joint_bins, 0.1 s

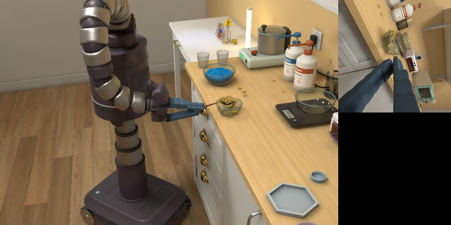R joints 51 24 9 27 72 24 -78, 532 -130 55, 74 64 -20, 26 0 97, 3. Torso joints 272. Camera 1255 -1300 831, -52 69 -50, 82 57 -5

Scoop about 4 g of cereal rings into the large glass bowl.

136 131 117 126 141 133 123 0 128
